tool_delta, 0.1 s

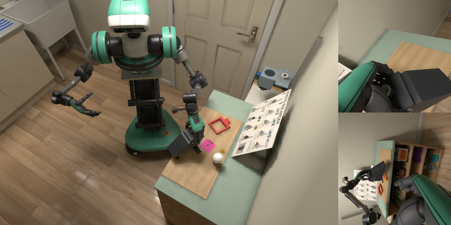R -468 961 780, 95 -16 27, 30 65 -69, 96, tips 15 -12 123, 21 106 124, 4 106 125, -13 107 122, -28 104 102. L 75 1052 614, -17 99 1, -49 -10 86, 71, tips 14 -5 124, 21 -90 125, 4 -91 125, -12 -91 122, -27 -92 108. Base. Camera 2064, -3 81 59, 100 4 0

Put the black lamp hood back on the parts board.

R500500500t500500500i500500500 L528466502505499514485t499457491i500523499m500510499r500504500l500501500 B500500500
